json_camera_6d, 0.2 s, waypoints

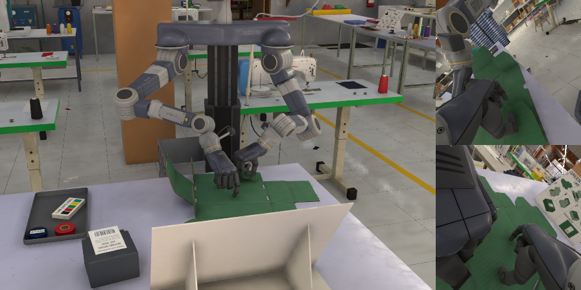R 31 153 1587, 0 94 35, 60 28 -75, 41, tips 13 9 119, 15 88 121, 7 43 74, -10 40 66, -21 39 60. L 83 112 1686, -16 93 33, 96 7 25, 17, tips 17 -24 107, 17 -68 107, 6 -43 74, -10 -40 66, -22 -39 60. Base. Camera 732, 0 -93 -36
{"right": {"position": [0.031, 0.153, 1.587], "rotation": [0.798, -0.213, 0.564, 0.603, 0.282, -0.747], "gripper": 0.041, "thumb": [0.013, 0.009, 0.119], "index": [0.015, 0.088, 0.121], "middle": [0.007, 0.043, 0.074], "ring": [-0.010, 0.040, 0.066], "little": [-0.021, 0.039, 0.060]}, "left": {"position": [0.083, 0.112, 1.686], "rotation": [-0.214, -0.356, 0.910, 0.964, 0.071, 0.255], "gripper": 0.017, "thumb": [0.017, -0.024, 0.107], "index": [0.017, -0.068, 0.107], "middle": [0.006, -0.043, 0.074], "ring": [-0.010, -0.040, 0.066], "little": [-0.022, -0.039, 0.060]}, "base": [0.000, 0.000, 0.000]}

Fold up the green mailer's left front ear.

{"right": {"position": [0.030, 0.165, 1.594], "rotation": [0.796, -0.216, 0.566, 0.606, 0.286, -0.742], "gripper": 0.039, "thumb": [0.013, 0.009, 0.119], "index": [0.016, 0.083, 0.122], "middle": [0.007, 0.043, 0.074], "ring": [-0.010, 0.040, 0.066], "little": [-0.021, 0.039, 0.059]}, "left": {"position": [0.103, 0.084, 1.675], "rotation": [-0.225, -0.358, 0.906, 0.963, 0.061, 0.264], "gripper": 0.017, "thumb": [0.017, -0.024, 0.107], "index": [0.017, -0.068, 0.108], "middle": [0.006, -0.044, 0.074], "ring": [-0.010, -0.041, 0.066], "little": [-0.022, -0.039, 0.060]}, "base": [0.000, 0.000, 0.000]}
